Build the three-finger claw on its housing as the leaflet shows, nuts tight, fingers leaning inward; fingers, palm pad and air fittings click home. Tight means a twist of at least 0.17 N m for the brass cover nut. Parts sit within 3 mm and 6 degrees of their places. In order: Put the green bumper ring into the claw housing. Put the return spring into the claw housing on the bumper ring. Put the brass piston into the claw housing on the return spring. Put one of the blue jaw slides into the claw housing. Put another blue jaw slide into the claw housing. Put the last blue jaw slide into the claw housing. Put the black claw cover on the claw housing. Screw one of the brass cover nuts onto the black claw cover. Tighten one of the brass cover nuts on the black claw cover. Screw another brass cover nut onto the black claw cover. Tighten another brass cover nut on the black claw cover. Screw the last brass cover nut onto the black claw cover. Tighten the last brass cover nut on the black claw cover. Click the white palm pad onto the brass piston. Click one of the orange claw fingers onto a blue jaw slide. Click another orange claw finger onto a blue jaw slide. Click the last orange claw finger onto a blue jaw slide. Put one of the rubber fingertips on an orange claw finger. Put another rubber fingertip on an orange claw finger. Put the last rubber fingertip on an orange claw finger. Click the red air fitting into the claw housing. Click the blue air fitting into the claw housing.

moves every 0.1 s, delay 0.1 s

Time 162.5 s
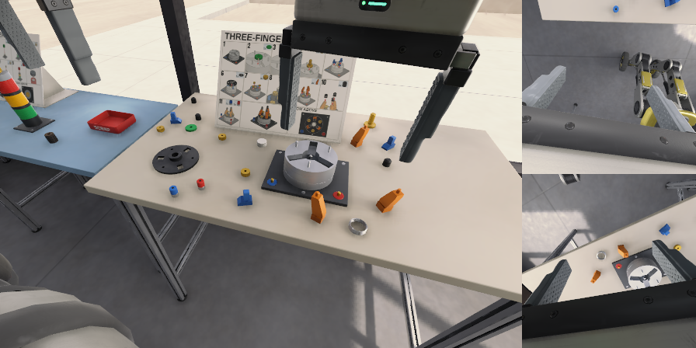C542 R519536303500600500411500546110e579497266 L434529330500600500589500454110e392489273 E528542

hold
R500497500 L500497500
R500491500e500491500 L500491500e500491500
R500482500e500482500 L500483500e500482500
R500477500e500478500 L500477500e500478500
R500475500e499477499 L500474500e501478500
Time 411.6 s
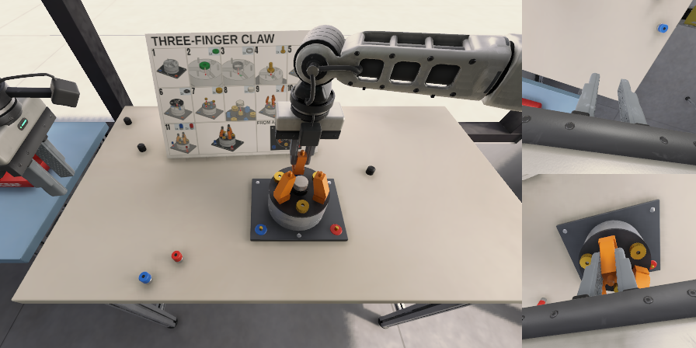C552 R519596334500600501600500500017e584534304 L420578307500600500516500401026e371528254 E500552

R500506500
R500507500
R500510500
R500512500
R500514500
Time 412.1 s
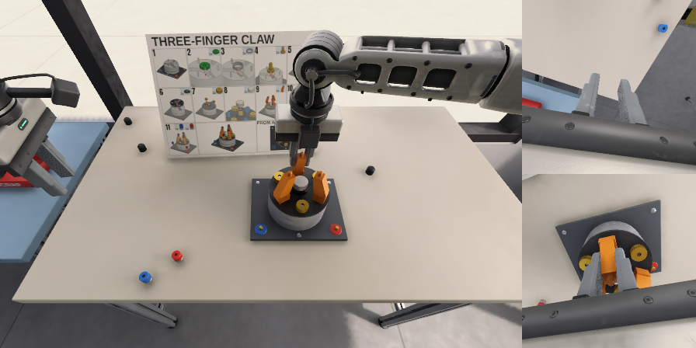C551 R519597335500600501600500500017e584534304 L420578307500600500516500401026e371528255 E500552

hold
hold
R500511500
R500507500
R500503500
R500500500
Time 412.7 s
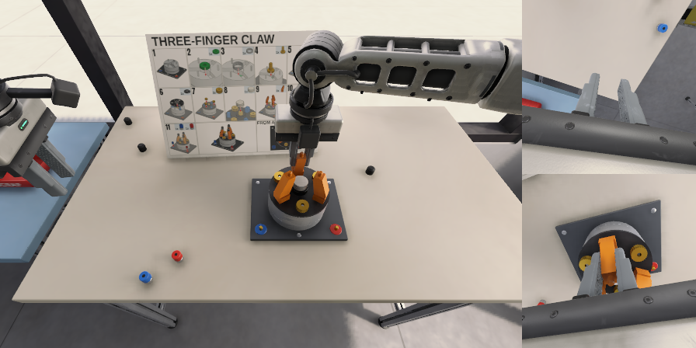C552 R519597335500600501600500500017e583534304 L420578307500600500516500401026e371528255 E500552

R500498500
R500496500
hold
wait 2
R500500499
hold
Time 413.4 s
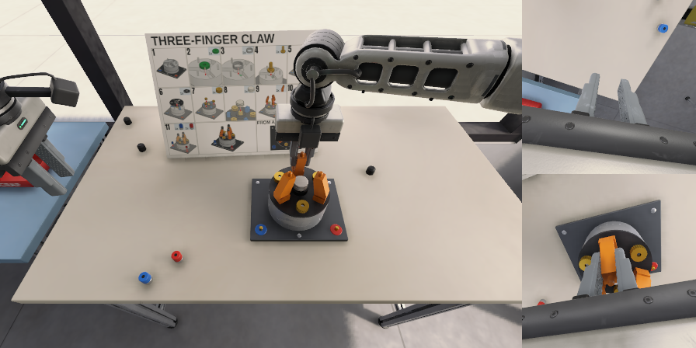C552 R519597334500600500600500500017e584534303 L420578307500600500516500401026e371528254 E500552

hold
hold
R500500500500500500510
R500500500500500500509
hold
R500500500
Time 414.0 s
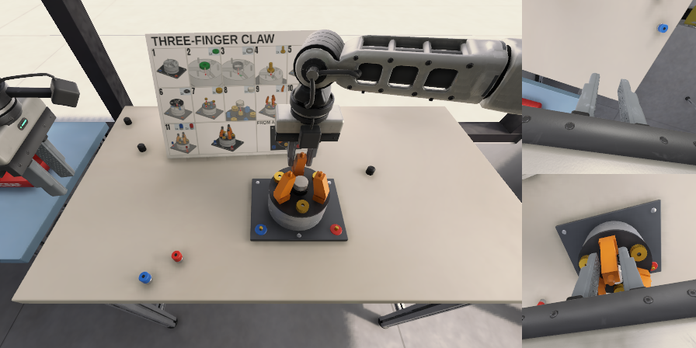C552 R519597334500600501600500500026e584534304 L420578307500600500516500401026e371528254 E500552

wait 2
R500489500
R500477500
R501471500
R504471501
R515479505500502500500
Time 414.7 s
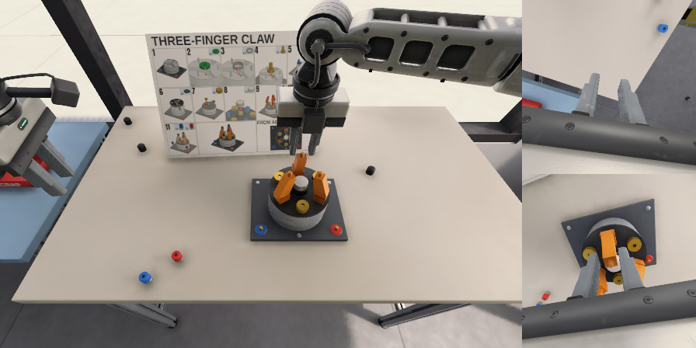C552 R519587334500600501600500500026e584530304 L420578307500600500516500401026e371528254 E500552

R528490509500504500500
R541497513500506500500
R549501515499509500516
R550504515499511500500
R546507515500512500500
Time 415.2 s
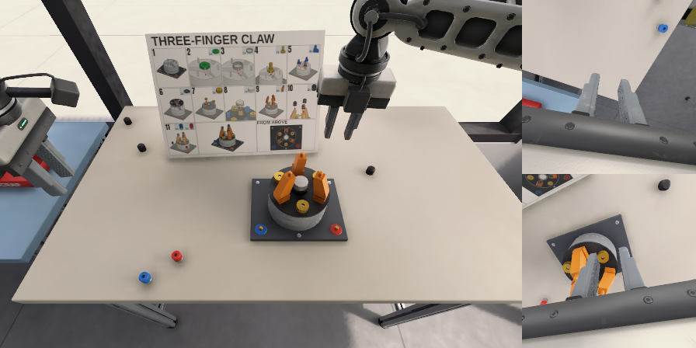C552 R539583341500600500599500488041e595528298 L420578307500600500516500401026e371528254 E500552

R543511514500513500500
R541516512500513500500
R536520511500513500500
R531523510500512500500
R526528508500510499500
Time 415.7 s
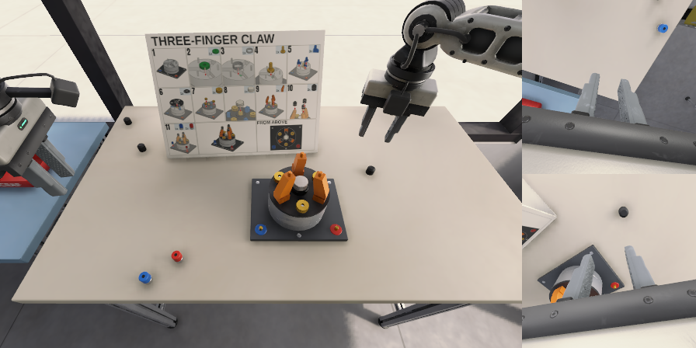C552 R561591348499600500593501464042e604532290 L420578307500600500516500401026e371528254 E500552

R521532507500508499500
R515535505500507500500
R509535503501505500500e498511501
R504528501501504500500
R502519501500503500500
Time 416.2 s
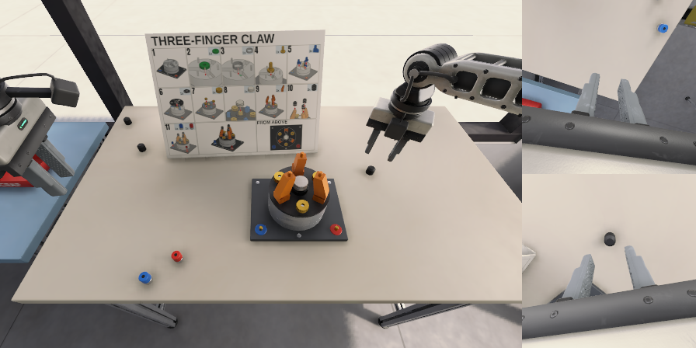C552 R570609350500600500588500452042e605538289 L420578307500600500516500401026e371528254 E500552

R500510500
R500503500
hold
hold
R500504500
R500509500
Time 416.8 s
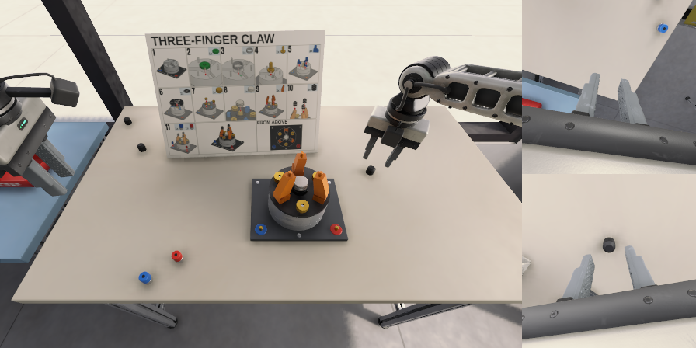C552 R570613350500600500587500450042e605540289 L420578307500600500516500401026e371528254 E500552

R500512500
R500513500
R500514500
R500514499
R500511500
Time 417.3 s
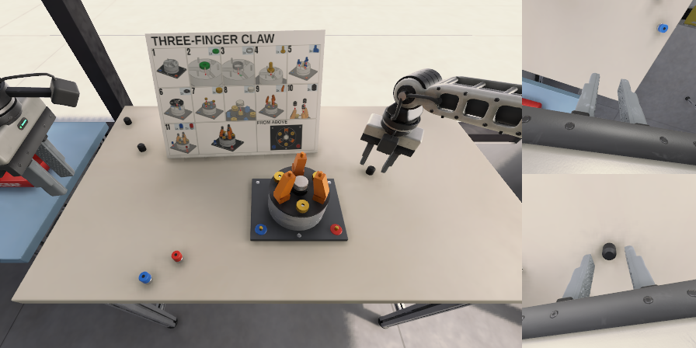C552 R570619350500600500587500450042e603543290 L420578307500600500516500401026e371528254 E500552

R500508500501500500500
R500505500
R500503500
hold
R500501500
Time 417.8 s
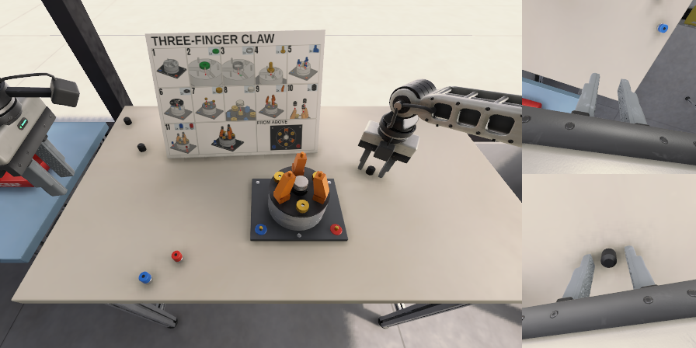C552 R570623350500600500587501450042e603545290 L420578307500600500516500401026e371528254 E500552

R500500500500500500470
hold
hold
hold
hold
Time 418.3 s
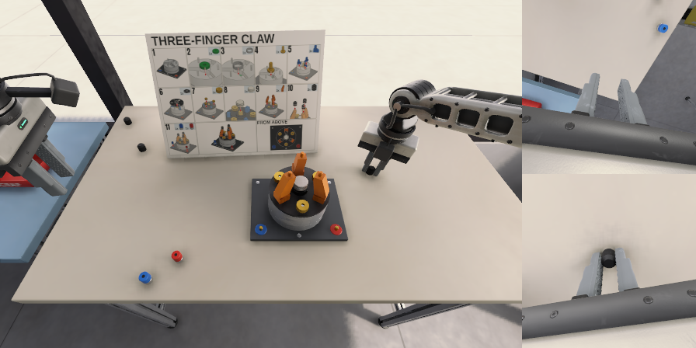C552 R570624350500600500587501450018e603545290 L420578307500600500516500401026e371528254 E500552

R500500500500500500492
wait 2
R500490500
R499477500500499500500
R497465498500496500500
R494459496500494500500
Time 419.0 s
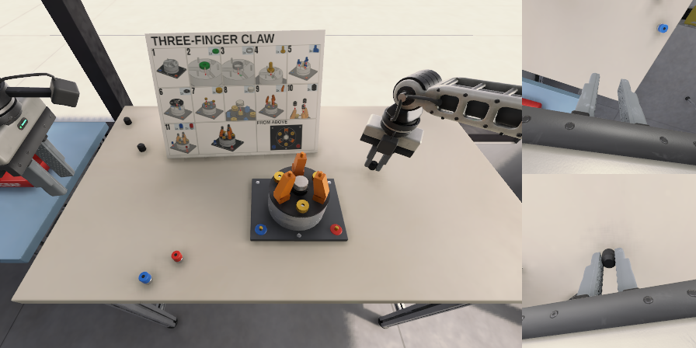C552 R570617350500600501588501452017e604543290 L420578307500600500516500401026e371528254 E500552

R490458495499492500500
R485460492499491499500
R481464490499490499500
R478468489500489500500e500484501
R475473487500487500500
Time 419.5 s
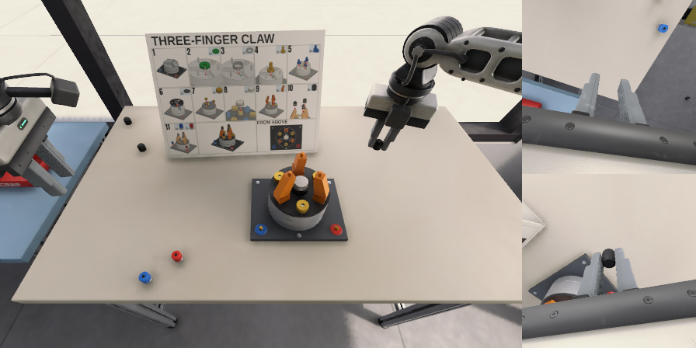C552 R562595346500600500594500467017e606534289 L420578307500600500516500401026e371528254 E500552

R472476485499486500500
R467478483499485500500
R463481481500484500500
R459484479499483500500
R457487478499483500500
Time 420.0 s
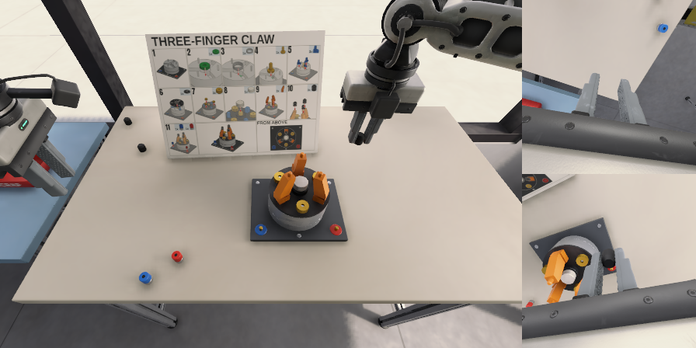C552 R544583337501600500600499495017e602529292 L420578307500600500516500401026e371528254 E500552

R455491477500485500500
R454494476500487501500
R455496476500489501500
R458498478500491500500e471493515
R467499483500494500500e477495511
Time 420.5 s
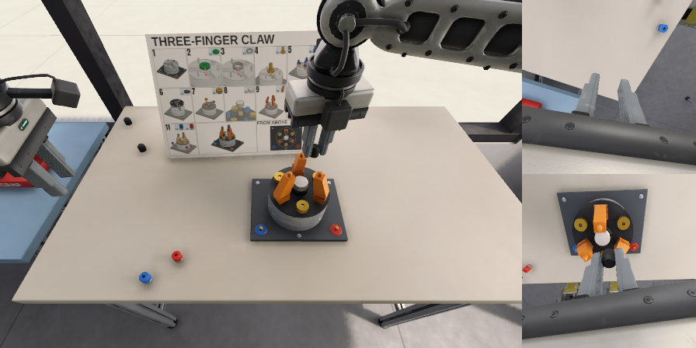C552 R520579324501600500598499521017e590527301 L420578307499600500516500401026e371528254 E500552

R478500489499496500500
R490501495
hold
hold
hold
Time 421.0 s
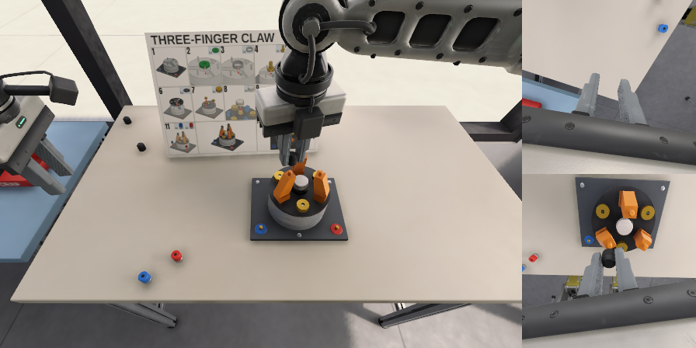C552 R511578319501600500596499526017e582525304 L420578307500600500516500401026e371528254 E500552

R500503500501500501500
R501506501
R501507501
R500508500
R500509500
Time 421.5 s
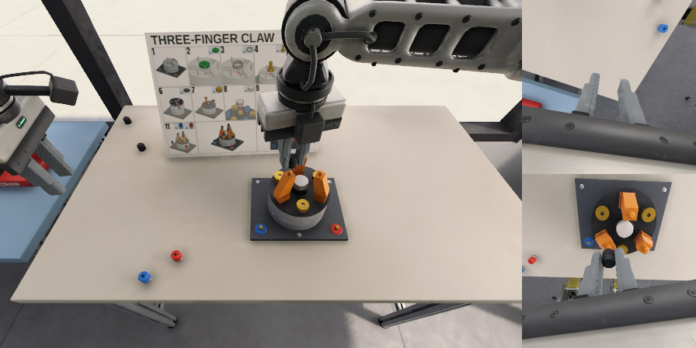C552 R512580320500600500596500526017e582526304 L420578307500600500516500401026e371528254 E500552

R500509500
R500507500
R500505500
R500504500
R500504500
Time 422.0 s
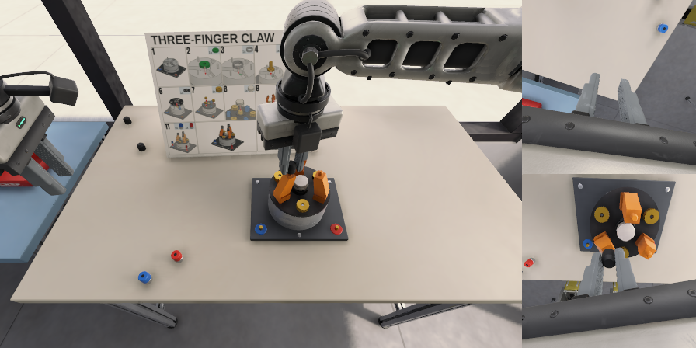C552 R512584320500600500596500526017e582528304 L420578307500600500516500401026e371528254 E500552

R500505500
R500505500
R500505500
R500504500
hold
